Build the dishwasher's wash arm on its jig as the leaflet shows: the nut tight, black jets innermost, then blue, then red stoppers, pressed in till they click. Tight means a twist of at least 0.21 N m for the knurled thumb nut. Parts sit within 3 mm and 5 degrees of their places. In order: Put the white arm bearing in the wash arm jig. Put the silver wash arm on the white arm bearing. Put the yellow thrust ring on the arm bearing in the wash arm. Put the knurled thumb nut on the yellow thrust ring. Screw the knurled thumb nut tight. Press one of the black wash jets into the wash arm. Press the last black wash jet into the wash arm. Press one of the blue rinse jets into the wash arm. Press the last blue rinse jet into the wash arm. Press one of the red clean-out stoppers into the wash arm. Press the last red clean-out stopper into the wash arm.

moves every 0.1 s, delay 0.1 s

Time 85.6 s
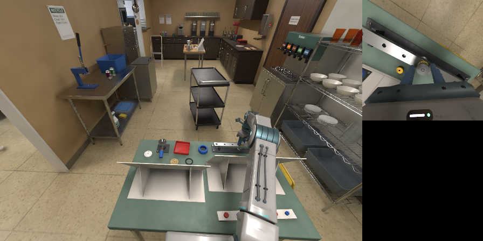C538 R607685418500600500580500560042e574596342

R499500500501442499500
R499499500501442499500
R500500500501442499500
R501500500501442500500
R500500500500442500500
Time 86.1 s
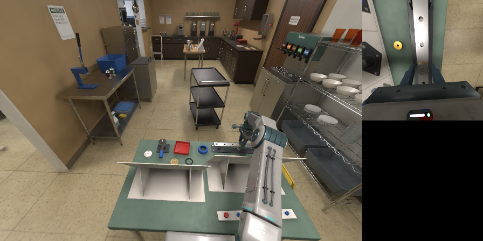C538 R607685418500600500491500600042e578596340

R500499500501443499500
R499499500501450499500
R500499500501462500500
R500500500500476500500
R500501500500486500500
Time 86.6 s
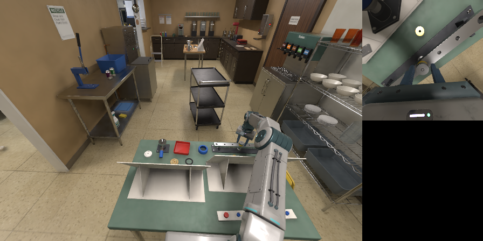C538 R607685418500600500420500560042e581597338

hold
R500500500500498500500
R500500500500500500460
R500500500500500500460
R500500500500500500460
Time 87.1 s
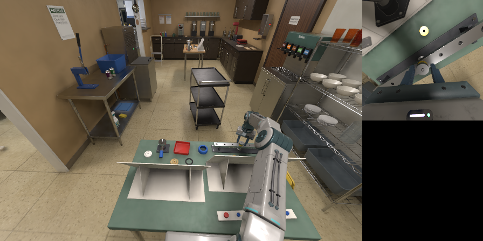C538 R607685418500600500415500553031e582598338

hold
hold
R500500500500508500500
R500500500500521500500
R500500500500536500500
R500500500499548501500
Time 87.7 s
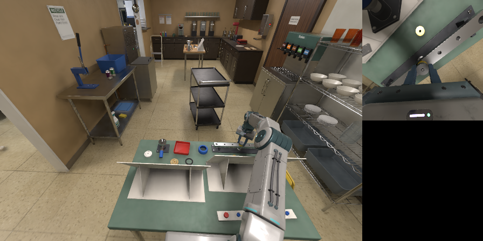C538 R607685418500600500427500568030e581598338

R500500500499555501500
R500500500499557501500
R500500500499556500500
R500500500499556500500
R500500500499557501500
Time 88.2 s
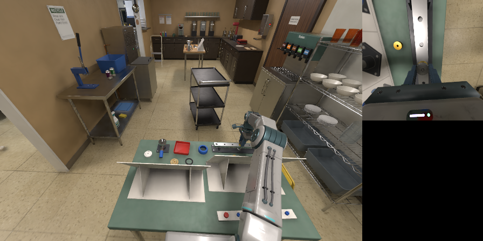C538 R607685418500600500512500599030e578597340

R500501500499557501500
R500501500499557501500
R500501500499557501500
R500501500499557501500
R500501500499556501500
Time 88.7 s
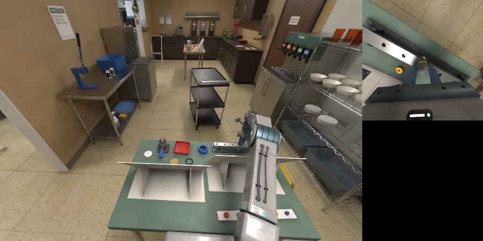C538 R607685418500600501590499544030e574595342

R500501500499557501500
R500501500499557501500
R500501500499557502500
R500501500499556502500
R500501500499557501500
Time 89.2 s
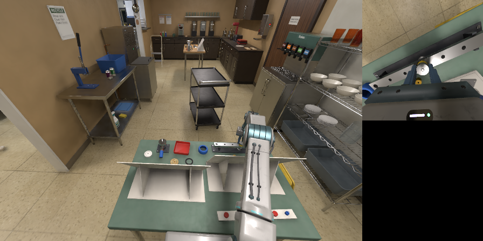C538 R607685418501600500586500450030e569596344

R500501500500557501500
R500502499500557501500
R500502499500557501500
R500502499499557501500
R500502499499557501500
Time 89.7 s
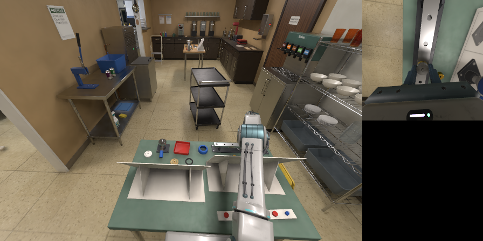C538 R607685418501600500505500400030e565596346

R500502499499556501500
R501502499499556501500
R501502499499557501500
R501502499499557501500
R501502499499557501500
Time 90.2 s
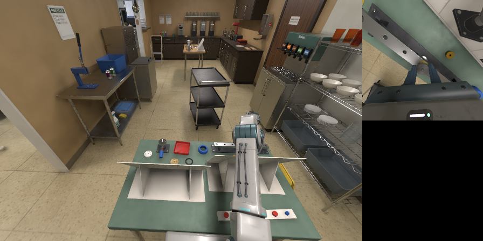C538 R607685418500600501420501440030e562598347

R501502499499557501500
R501502499499557501500
R501502499498557501500
R501502499499547501500
R501502499499531501500e494508503
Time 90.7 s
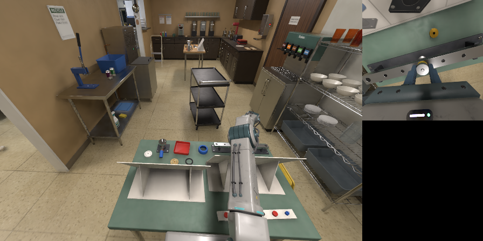C538 R607685418500600500406500533031e558600349

R501503498499520500500e491509504
R502503498499516500500e485518507
R501503499500512500500e483517506
hold
hold
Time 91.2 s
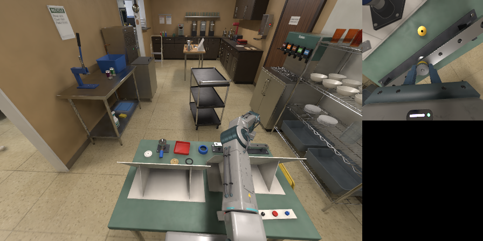C538 R607685418500600501419500559031e553605351

hold
hold
R501502499499501500515
R501502499499501500513
hold
hold
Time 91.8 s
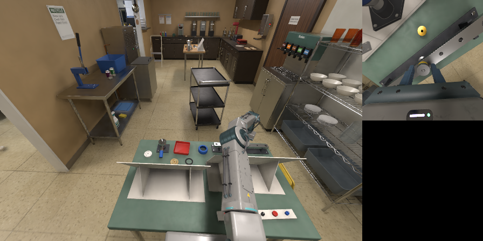C538 R606686418500600500420500560044e552606351

R500500500500498500500
R501500500500489500500
R501500500500478500500
R500500500501466500500
R500500500501458500500
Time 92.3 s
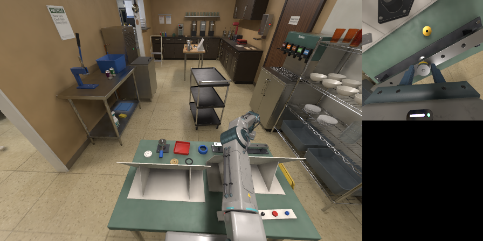C538 R607686418500600500410500543044e553606351

R500500499501454500500
R500499499500453499500
R500500500500453499500
R499498501500456500500e502499499
R500491499500471500500
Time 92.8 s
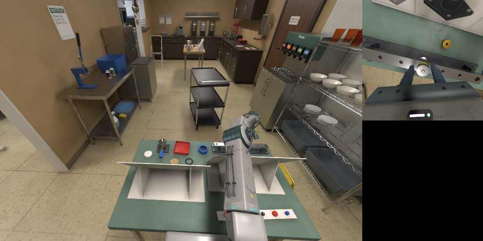C538 R607686418501600500406500465044e555604350

R500482496500487500500
R498469487500495499500
R498460476499494497500
R497455466499491496500
R497455460498489495500
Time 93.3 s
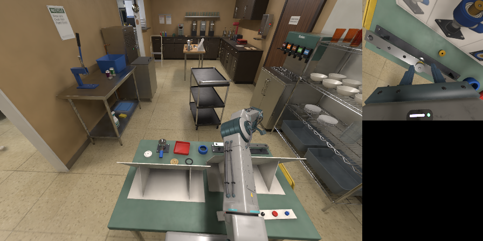C538 R606672411503600500417502444044e550593348

R497456458498487494500
R497456459497486494486
R498455461496485494500
R499454461496484493500e477461472
R499455460496484493500e477462469
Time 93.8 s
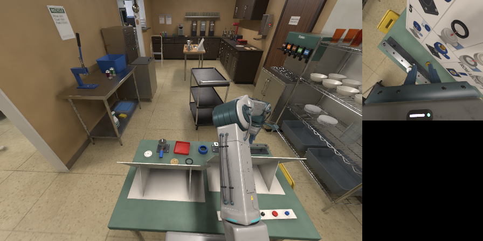C538 R604650391512599498433507426030e536567337

R498456458495485493500
R499460454495486494500
R499466451495487495500
R498472447495488495500
R497477445495490495500
